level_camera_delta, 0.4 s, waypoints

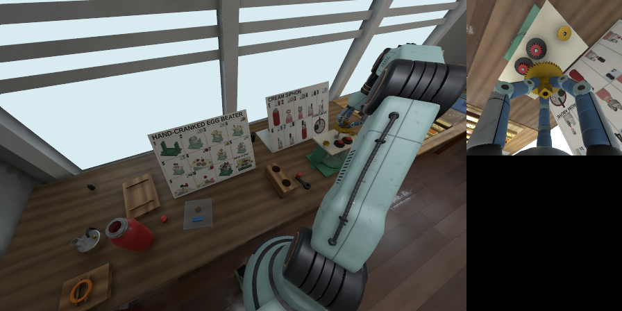R 508 445 563, -2 100 2, -54 -3 84, 17, tips 0 -16 146, 15 9 146, -14 8 147. Base. Head -25 50. Camera 666, 0 76 64, 100 0 0

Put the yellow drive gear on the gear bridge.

R500511500500500500485t501513494i479490487m519493490 B500500500 E501500
